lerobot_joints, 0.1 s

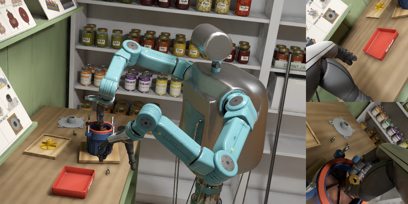R joints 113 17 -118 88 97 -104 162, 485 -189 1026, 0 0 -100, -14 -99 0, 17, tips 15 30 124, 24 61 126, 6 62 125. L joints 60 48 -26 95 77 -90 -15, 529 291 1090, 0 0 -100, -71 71 0, 96, tips 15 12 123, 21 -106 124, 4 -106 125. Torso joints 338. Base. Camera 861 1459 1760, -33 -88 -35, -94 31 9
{"right_j1.pos": 113.1, "right_j2.pos": 17.4, "right_j3.pos": -117.8, "right_j4.pos": 88.0, "right_j5.pos": 97.2, "right_j6.pos": -104.4, "right_j7.pos": 162.1, "right_grip.pos": 17, "right_thumb_x.pos": 15.3, "right_thumb_y.pos": 29.8, "right_thumb_z.pos": 124.0, "right_index_x.pos": 23.9, "right_index_y.pos": 61.1, "right_index_z.pos": 126.0, "right_middle_x.pos": 6.2, "right_middle_y.pos": 61.9, "right_middle_z.pos": 125.1, "left_j1.pos": 60.2, "left_j2.pos": 48.0, "left_j3.pos": -26.0, "left_j4.pos": 95.4, "left_j5.pos": 76.9, "left_j6.pos": -89.5, "left_j7.pos": -15.2, "left_grip.pos": 100, "left_thumb_x.pos": 15.2, "left_thumb_y.pos": 12.0, "left_thumb_z.pos": 123.1, "left_index_x.pos": 21.2, "left_index_y.pos": -105.6, "left_index_z.pos": 124.2, "left_middle_x.pos": 4.1, "left_middle_y.pos": -106.2, "left_middle_z.pos": 125.3, "t1.pos": 337.8, "forward.pos": 0.0, "left.pos": 0.0, "turn_left.pos": 0.0}

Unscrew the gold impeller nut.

{"right_j1.pos": 116.6, "right_j2.pos": 22.4, "right_j3.pos": -118.9, "right_j4.pos": 102.3, "right_j5.pos": 85.0, "right_j6.pos": -97.3, "right_j7.pos": 147.4, "right_grip.pos": 2, "right_thumb_x.pos": 17.1, "right_thumb_y.pos": 53.6, "right_thumb_z.pos": 115.5, "right_index_x.pos": 21.3, "right_index_y.pos": 46.5, "right_index_z.pos": 121.0, "right_middle_x.pos": 5.6, "right_middle_y.pos": 49.0, "right_middle_z.pos": 119.4, "left_j1.pos": 60.3, "left_j2.pos": 48.0, "left_j3.pos": -26.0, "left_j4.pos": 95.4, "left_j5.pos": 77.0, "left_j6.pos": -89.6, "left_j7.pos": -15.2, "left_grip.pos": 100, "left_thumb_x.pos": 15.2, "left_thumb_y.pos": 11.9, "left_thumb_z.pos": 123.1, "left_index_x.pos": 21.2, "left_index_y.pos": -105.6, "left_index_z.pos": 124.3, "left_middle_x.pos": 4.1, "left_middle_y.pos": -106.2, "left_middle_z.pos": 125.3, "t1.pos": 336.7, "forward.pos": -0.1, "left.pos": -0.1, "turn_left.pos": 0.0}
